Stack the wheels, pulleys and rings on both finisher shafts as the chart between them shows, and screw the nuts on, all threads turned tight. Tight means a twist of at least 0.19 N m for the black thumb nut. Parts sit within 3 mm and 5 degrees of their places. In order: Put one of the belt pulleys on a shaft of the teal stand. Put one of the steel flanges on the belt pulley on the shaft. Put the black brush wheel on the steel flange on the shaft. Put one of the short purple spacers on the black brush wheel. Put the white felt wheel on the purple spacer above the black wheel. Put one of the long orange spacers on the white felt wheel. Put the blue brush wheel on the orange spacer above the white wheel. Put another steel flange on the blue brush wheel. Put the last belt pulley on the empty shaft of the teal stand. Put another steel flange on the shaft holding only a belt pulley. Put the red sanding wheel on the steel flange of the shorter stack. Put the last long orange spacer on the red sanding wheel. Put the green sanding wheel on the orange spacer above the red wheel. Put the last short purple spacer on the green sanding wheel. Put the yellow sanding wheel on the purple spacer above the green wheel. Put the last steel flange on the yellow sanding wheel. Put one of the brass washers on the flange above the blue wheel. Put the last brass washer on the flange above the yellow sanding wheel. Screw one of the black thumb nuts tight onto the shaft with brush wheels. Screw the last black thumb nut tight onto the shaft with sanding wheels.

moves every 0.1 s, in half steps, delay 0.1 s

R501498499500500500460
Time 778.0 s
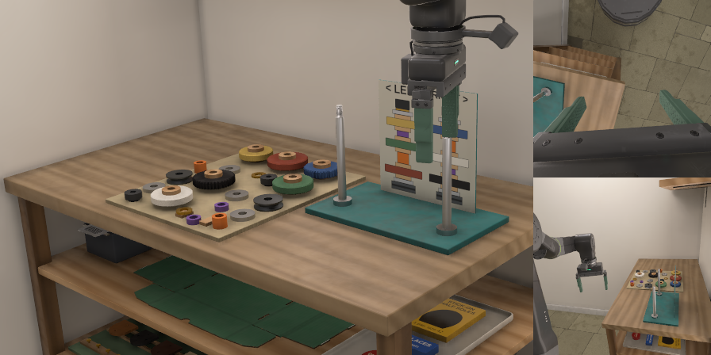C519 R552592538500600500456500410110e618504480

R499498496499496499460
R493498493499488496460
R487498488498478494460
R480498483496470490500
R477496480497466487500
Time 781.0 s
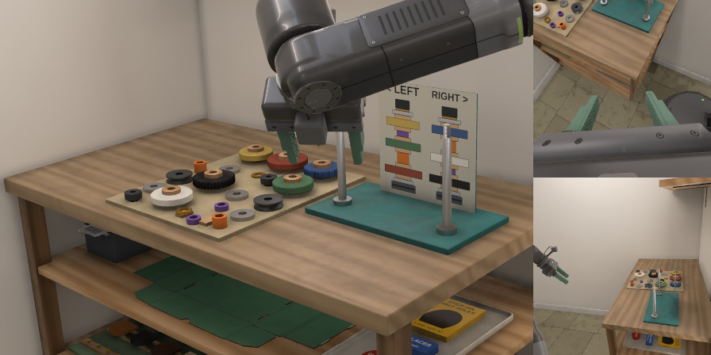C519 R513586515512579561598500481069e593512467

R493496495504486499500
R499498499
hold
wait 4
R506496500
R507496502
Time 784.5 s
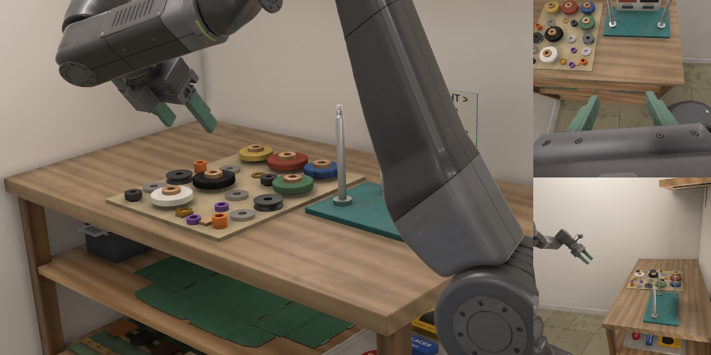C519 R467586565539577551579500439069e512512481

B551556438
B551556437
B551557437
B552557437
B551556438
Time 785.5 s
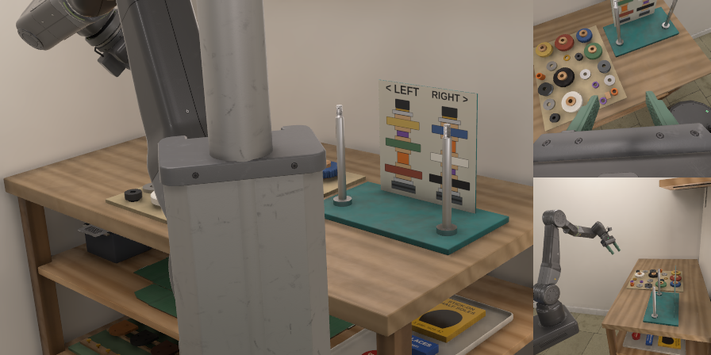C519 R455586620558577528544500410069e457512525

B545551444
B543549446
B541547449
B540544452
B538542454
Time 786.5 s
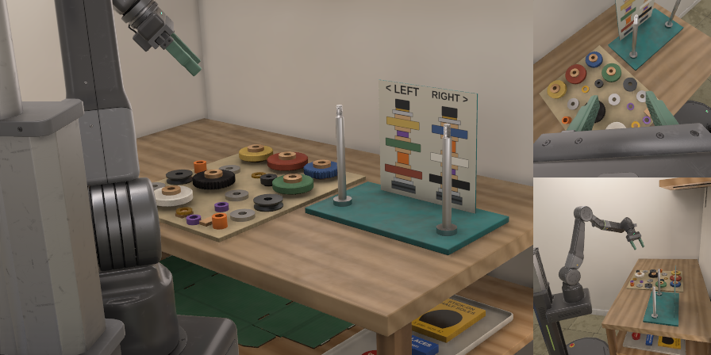C519 R463586665564577505509500400069e432512575

B522526473
B519522476
B516519479
B513516483
B510512487
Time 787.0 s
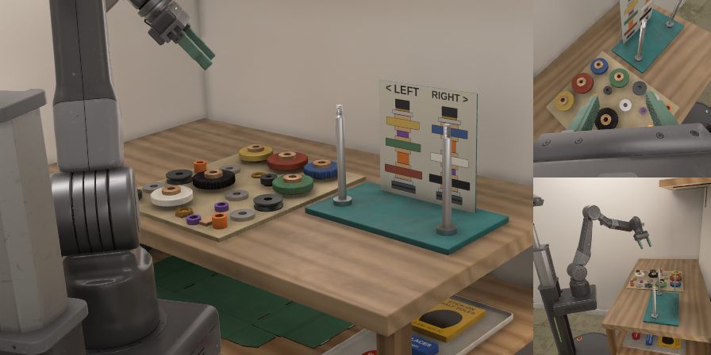C519 R469586676564577499499500400069e429512590

B507508491
B504505495
hold
hold
hold
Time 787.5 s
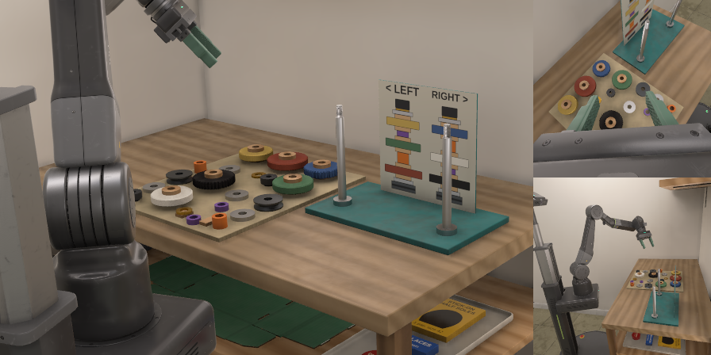C519 R470586679564577497496500400069e428512594

hold
hold
R508516491
R517536483
R527560473500502500500
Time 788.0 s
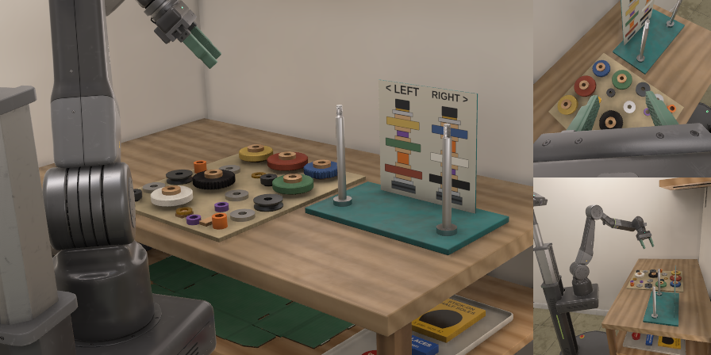C519 R471587679564577497496500400069e428512594

R535578467500504500500
R542588463500504500500
R542590463501504499500
R539590463501504499500
R538588464500504500500
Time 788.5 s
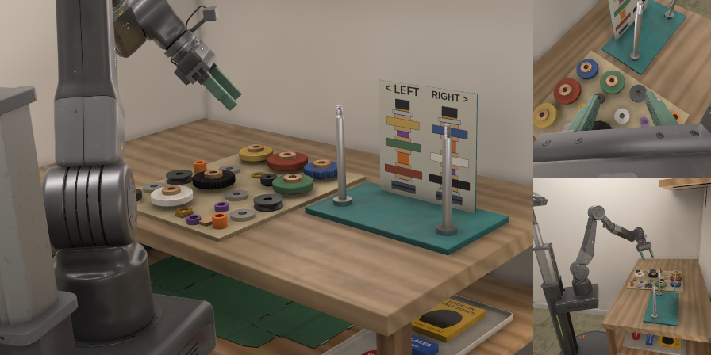C519 R480608671564577495493500400069e431513598

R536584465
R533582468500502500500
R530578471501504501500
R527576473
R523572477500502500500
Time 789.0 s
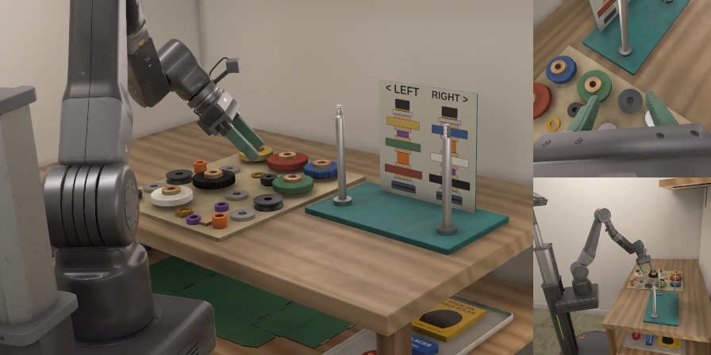C519 R489630663564577493490500401069e437519607

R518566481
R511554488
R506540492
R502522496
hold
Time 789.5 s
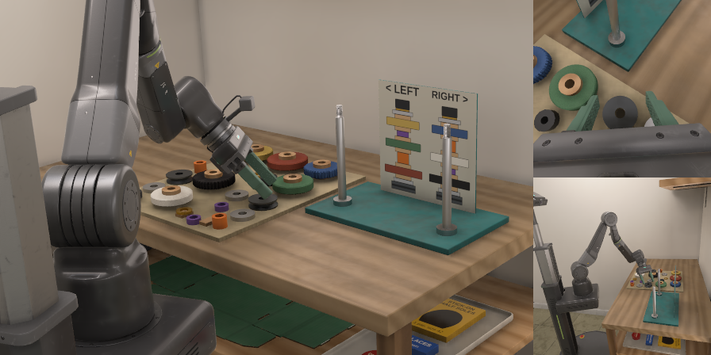C519 R494647659564577493489500401069e441526616

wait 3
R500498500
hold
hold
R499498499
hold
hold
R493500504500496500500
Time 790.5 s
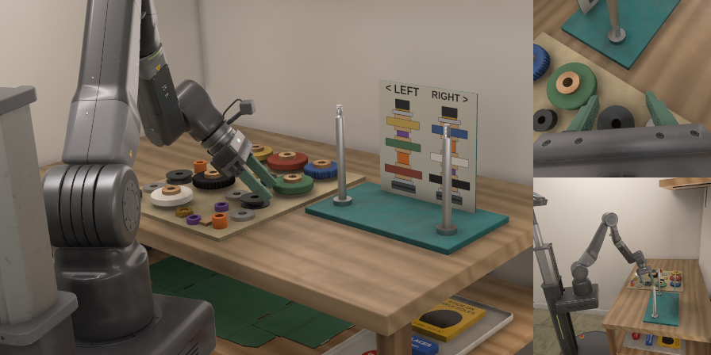C519 R494648659564577493489500401069e441526617

R485500508500488500500
R477498513500480500500
R472498517500476500500
R476498516500480500500
R482498510501484501500
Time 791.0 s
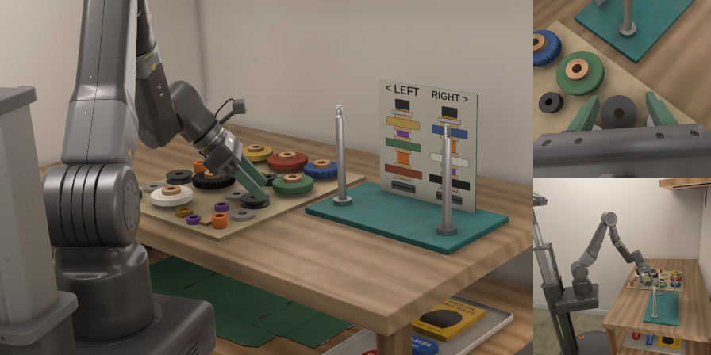C519 R489648662564577501501499400069e439525616

hold
R497498500
hold
hold
R500514497501500499500
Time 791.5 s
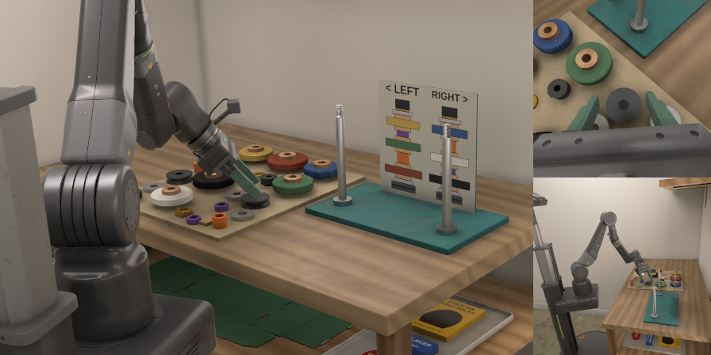C519 R487648664564577505509500400069e438525615

R500526497
R501526499
R499514499500500500479
R499506499
hold
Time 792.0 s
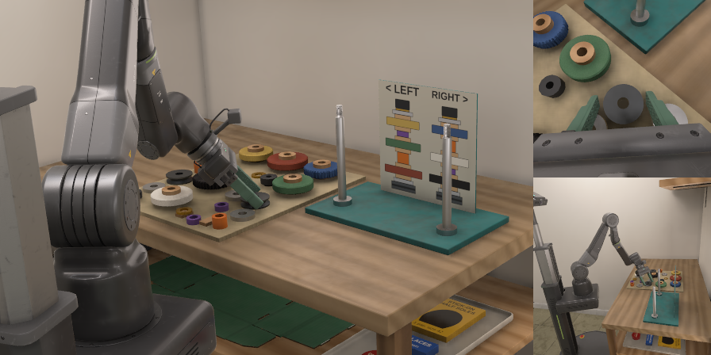C519 R487653664564576506508500400069e439528619

hold
R500500497
hold
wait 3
R502480496
R507458493
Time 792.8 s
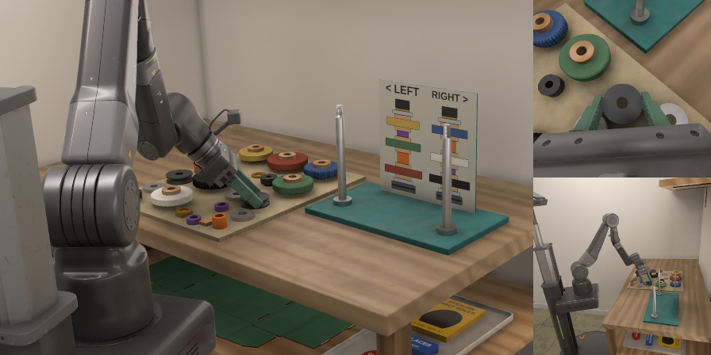C519 R487653664564576506509500400055e439528619

R527436482500504500500
R547426469500508500500
R566428460500510500500
R575436452500512500500
R581442450500512497500
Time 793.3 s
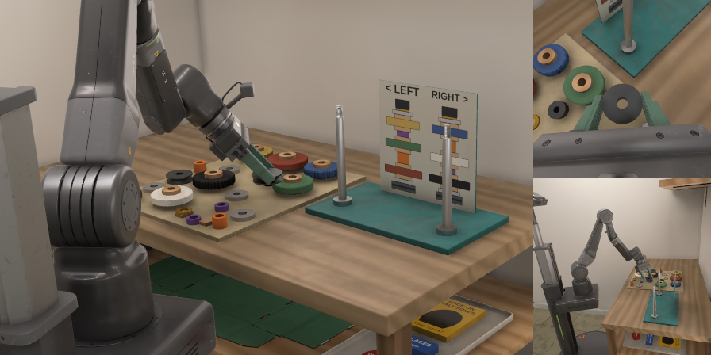C519 R496638658564577503504500400055e442519606

R582446448500512497500
R584450447499512499500
R584450447500514500500
R584452447500514500500
R583452445500512497500
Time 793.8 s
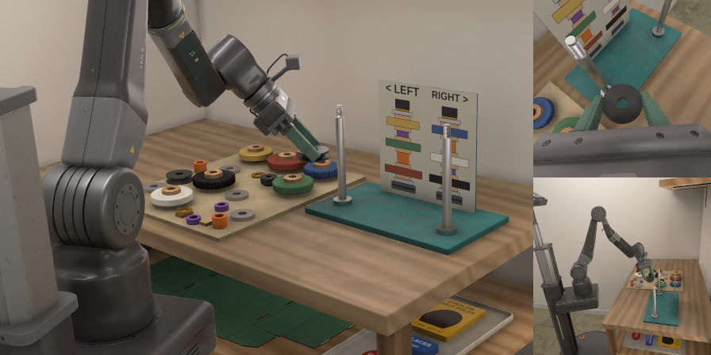C519 R518624645564577495492500400055e450513593

R584452447500512497500
R584452447500512500500
R584454447500514500500
R581454447499514499500
R578454449499512499500
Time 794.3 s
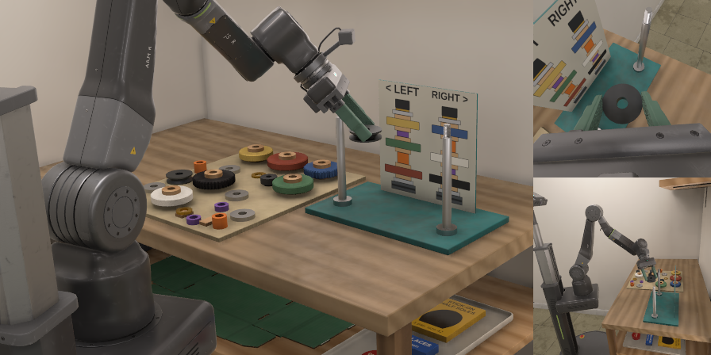C519 R541612631563577488481500402055e456511585

R577456451500512497500
R575460452500512497500
R572466455500510500500
R565474459500510500500
R556484464499510499500
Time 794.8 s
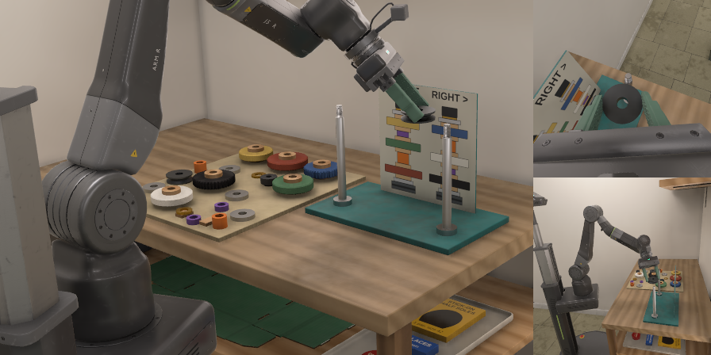C519 R562601618561577481470500404055e463511581

R536500474
R515512487
R502510496
hold
hold
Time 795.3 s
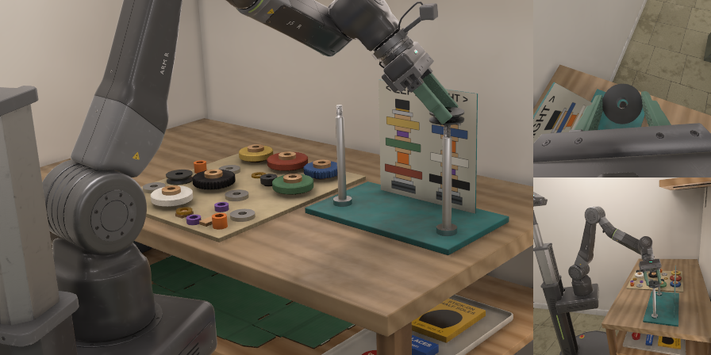C519 R571602613561576478466500406055e469513581

hold
hold
R496498498
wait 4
R499502499
R500506497501502499500
R499508499
R499508499500500500500
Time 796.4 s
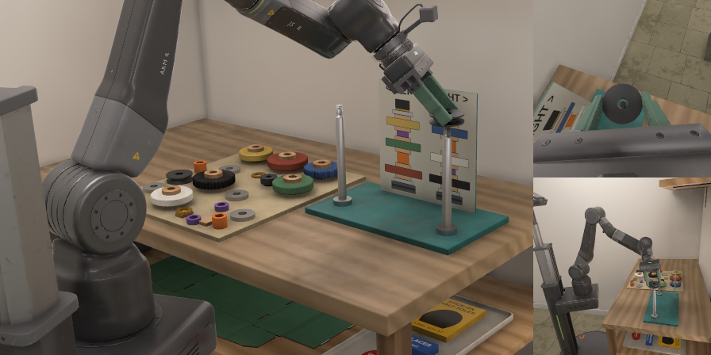C519 R571603613561576478466500406055e469514582

R497510500
R497510497
R496510498
R497508500
R497508500
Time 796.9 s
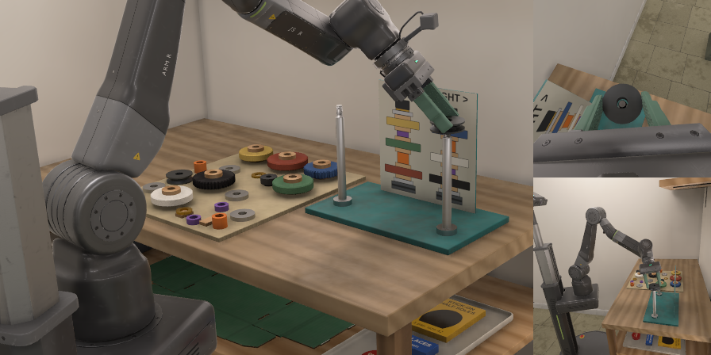C519 R571606613561576478466500406055e470514582

R499510499
R497510497
R496508498
R497508500
R497506500
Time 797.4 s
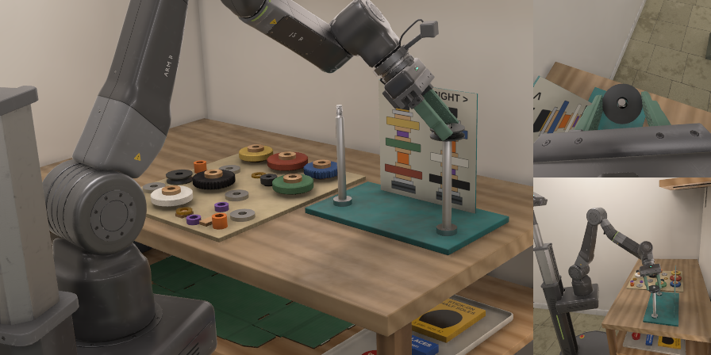C519 R571609613561576478466500406055e471515583

hold
hold
hold
R499510499
R499524499
R496538498
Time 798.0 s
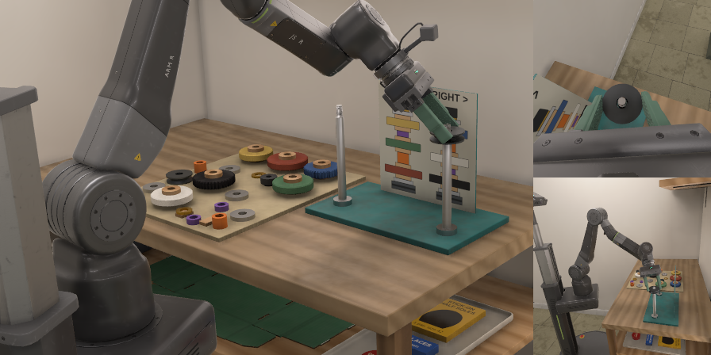C519 R571611613561576478466500406055e472516584

R496548498
R497560500
R499568499
R499570499
R496572498
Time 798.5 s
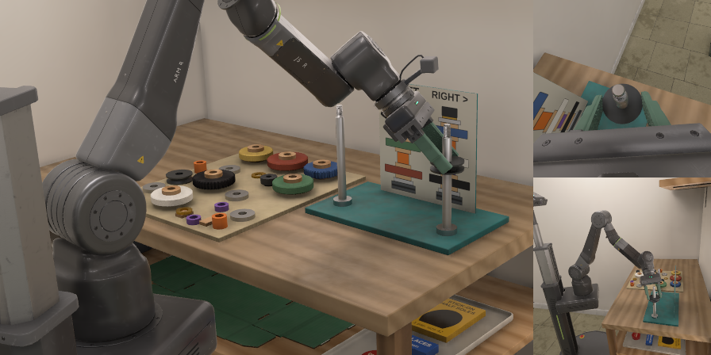C519 R571625613561576478466500406055e478521588

R497572500
R497570500
R499558499
R496544498
R496530498
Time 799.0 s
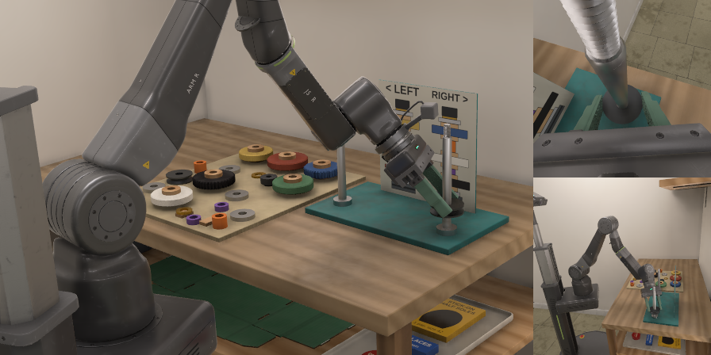C519 R571644613561576478466500406055e488529594

R496520498500500500512
R499508499
R499502499
hold
hold
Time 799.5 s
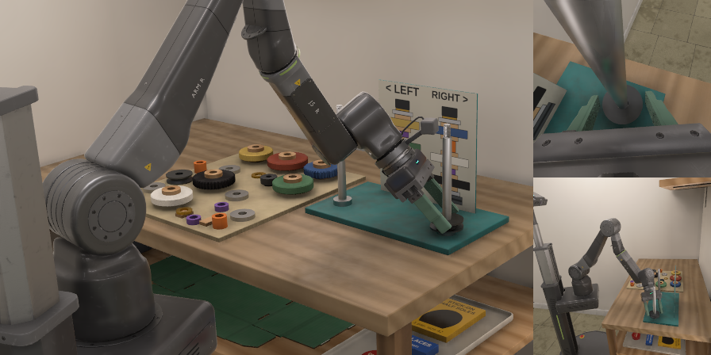C519 R571649613561576478466500406067e490532595

R497498500
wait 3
R481486506
R461472513501500501491
R431466524500498500500
R409468530500494500500
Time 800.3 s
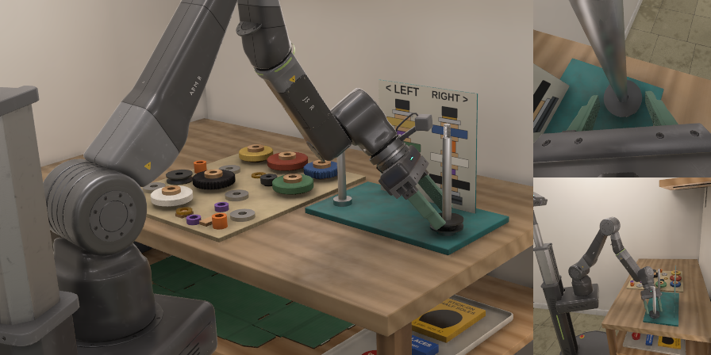C519 R568647614560577478466500406067e487529595

R397474538500492500500
R393482539500492500500
R391490540500492500500
R391492540501490501500
R391496540501490501500
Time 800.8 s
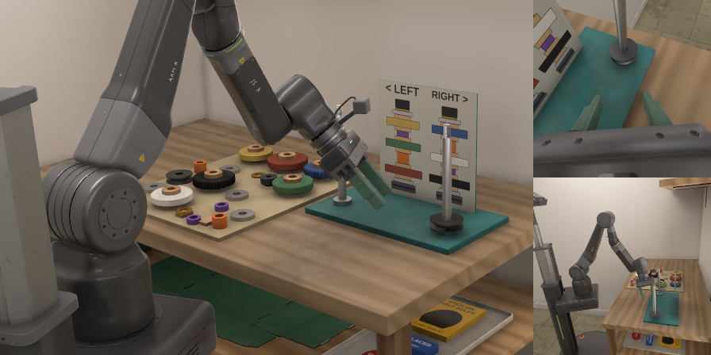C519 R541641624562576482472500404058e470521598

R391498540500490500500
R391500540500488500500
R393500539499488501500
R394502538500490503500
R398504539501490501500
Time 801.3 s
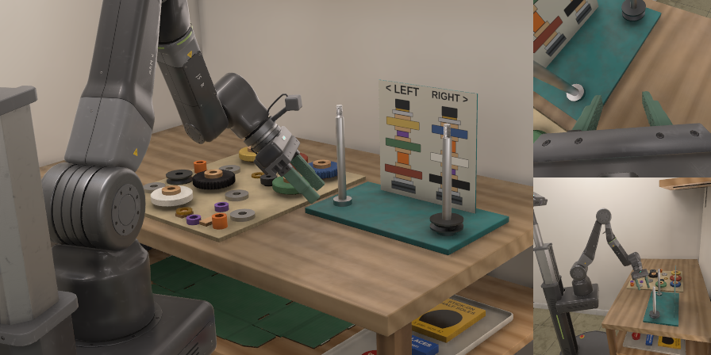C519 R513641635564576489483500402058e453518602

R406508535500490500500
R410512531500492500500
R419518529501492501500
R429524526500492503500
R454532517
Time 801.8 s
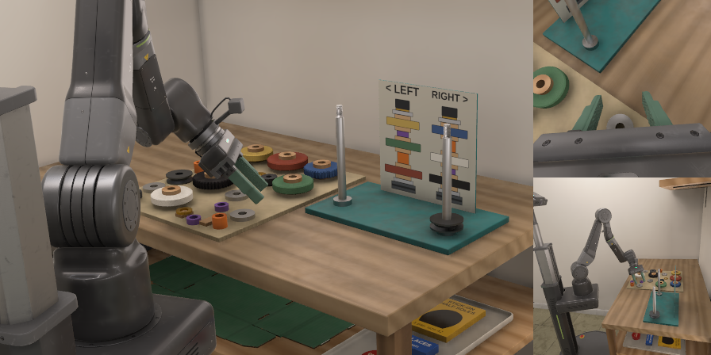C519 R488643644564576495491501400058e438519607

R475534508500498500500
R491522502
hold
hold
hold
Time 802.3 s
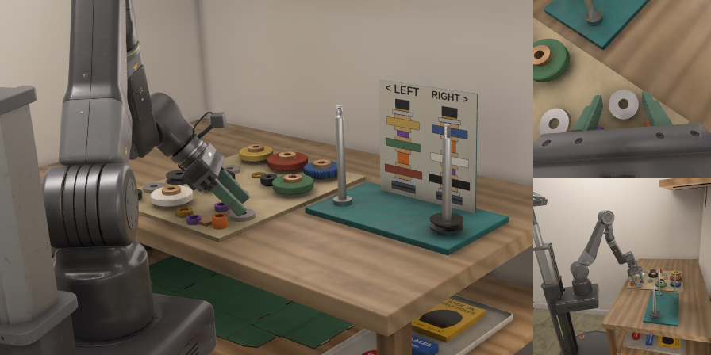C519 R481650647564576496493500400058e434523613

hold
hold
R503500497
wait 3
R500506497
R503514497
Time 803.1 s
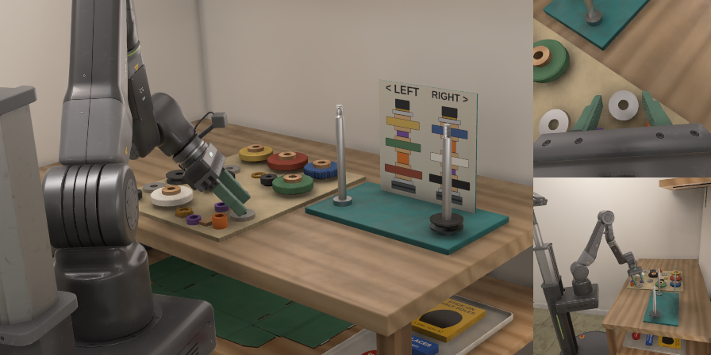C519 R481650647564577496493500400058e435523613

R503516497
R500510497500500500479
R500506497
hold
hold
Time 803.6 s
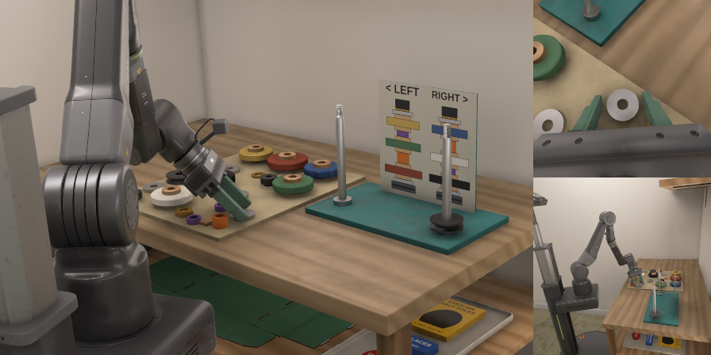C519 R481653647564577496493500400058e435525615

hold
hold
hold
hold
R500480497
R506458495
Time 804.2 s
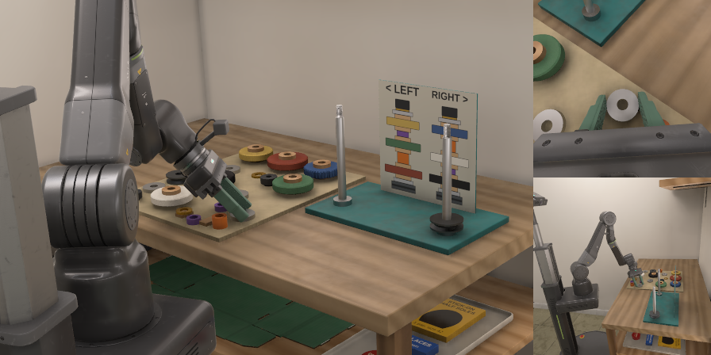C519 R482653647564577496493500400046e435525615

R528438486500502500500
R551428479500506500500
R570428473500506500500
R580434467500508500500
R586442464501508499500
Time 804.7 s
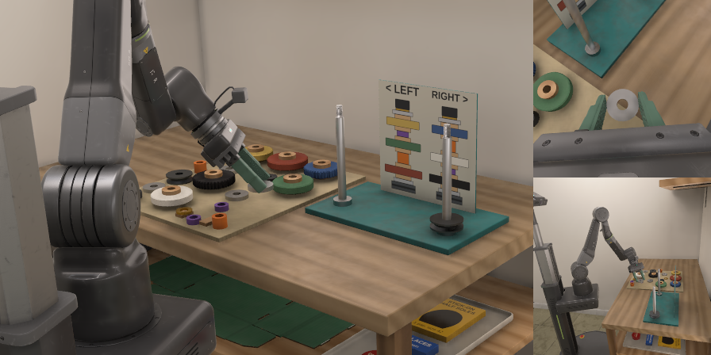C519 R493636642563577493490500401046e439516602

R587446466500508497500
R589450464499508499500
R590452463500508500500
R591452464501508499500
R589452464500508497500
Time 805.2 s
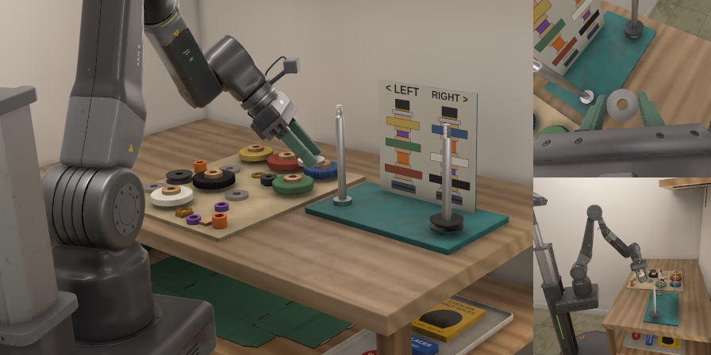C519 R517623633562577489482500402046e448511589

R589452464499508499500
R590452466499508499500
R590454466501508499500
R589454464501508499500
R586454464499508499500
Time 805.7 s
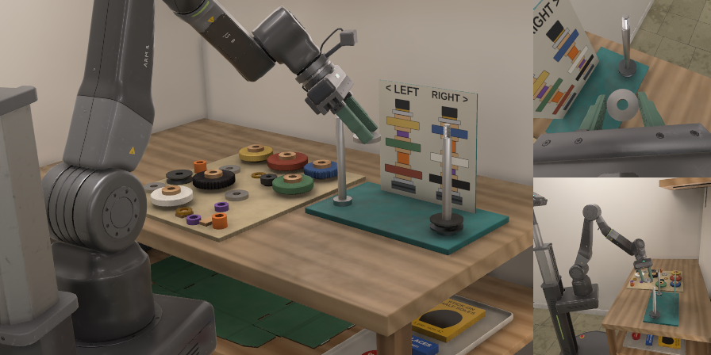C519 R542611624562577485475500403046e455509582

R583458467499508499500
R580462469499508499500
R575466470500508497500
R568474471501508499500
R560484474500506500500
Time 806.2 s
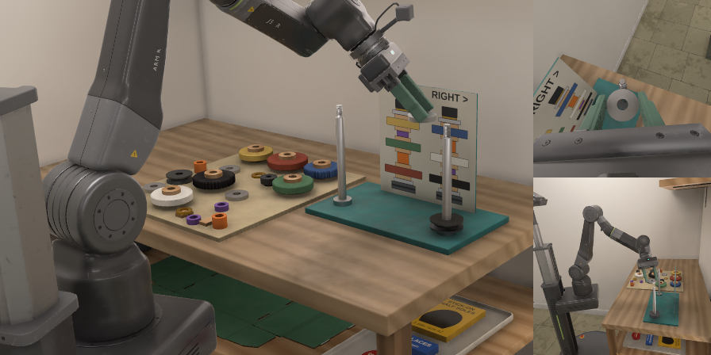C519 R564601616561577480468500405046e463511580

R538500482
R516512491
R503510497
hold
hold
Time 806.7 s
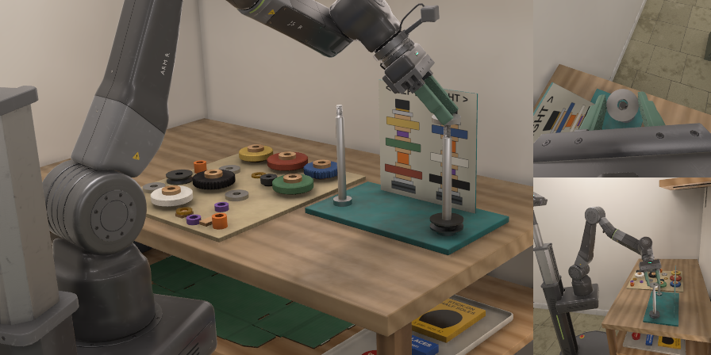C519 R571602613560577478466500406046e469514581

hold
hold
R496498498
R494498500
R494496500
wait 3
R499500499
R501502499
R501506499
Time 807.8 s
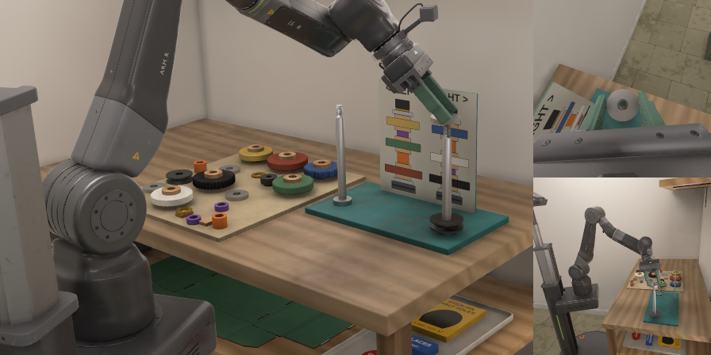C519 R571602613560577478466500406046e469513581

R500508497
R497508497
R496508498
R497510500
R497510500
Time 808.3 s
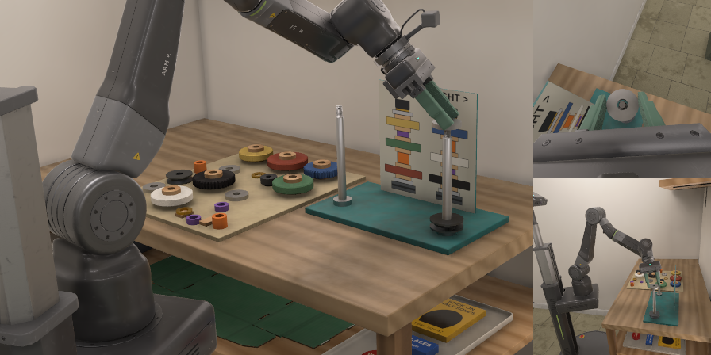C519 R571605613560577478466500406046e470514582

R499510499
R497508497
R496508498
R496508498
R497508500
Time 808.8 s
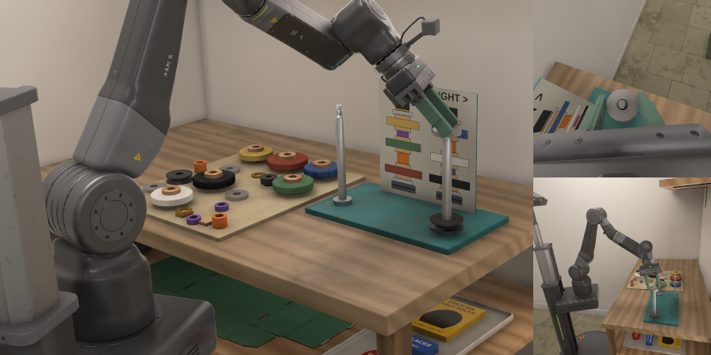C519 R571608613560577478466500406046e471515583

R499508499
R497506500
hold
hold
hold
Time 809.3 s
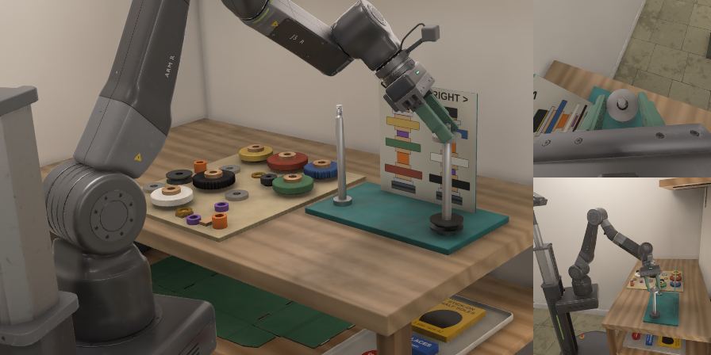C519 R571610613560577478466500406046e472516584

R497510497
R496522498
R497536500
R497544500
R496552498
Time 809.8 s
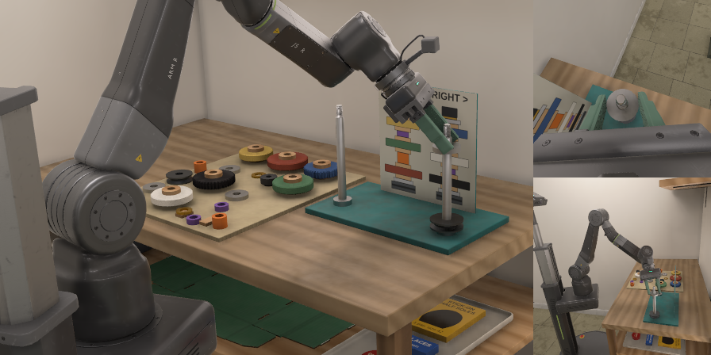C519 R571616613560577478466500406046e474517585

R496558498
R497560500
R497562500
R497560497
R497560497
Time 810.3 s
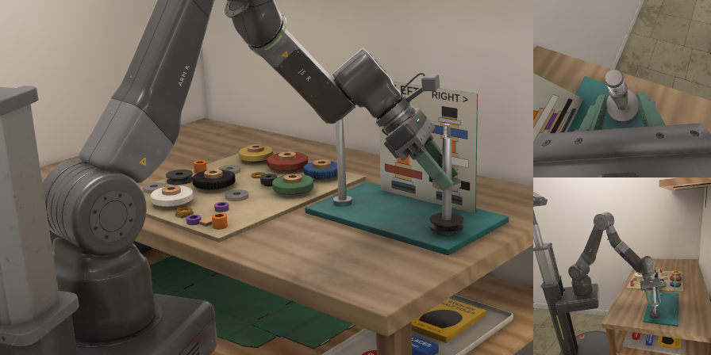C519 R571633613560577478466500406046e481523590

R496554498
R497544500
R497528500
R497518497501500499512
R497508497
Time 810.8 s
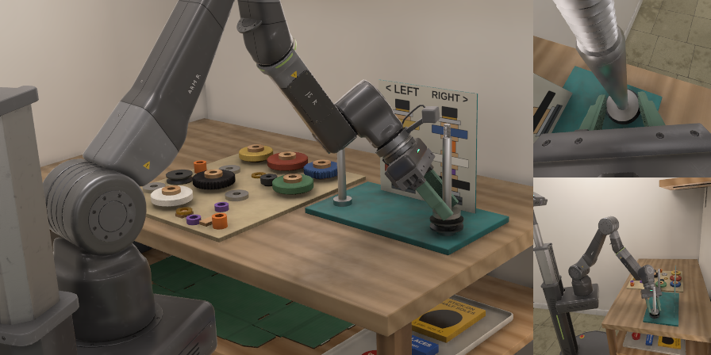C519 R571645613560577478466500406046e488529594

R497504500
R497500500
hold
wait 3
R483486505
R462474512497500500491
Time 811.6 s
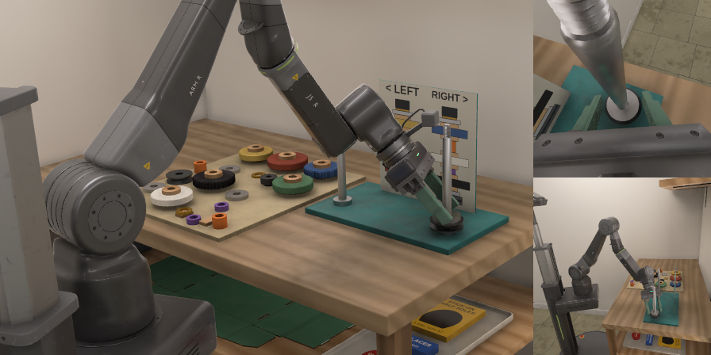C519 R571646613561577479466501406058e489530594

R436466522497498500500
R417468531500496500500
R404472537500492500500
R401478539500490500500
R400486541500490500500
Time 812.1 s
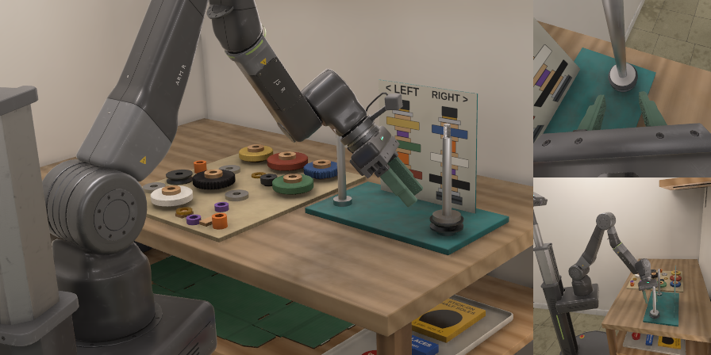C519 R554639619561576480469500405049e476522595

R398490542500488500500
R398494542501488501500
R400496544501488501500
R401498548500488500500
R403498551500486500500
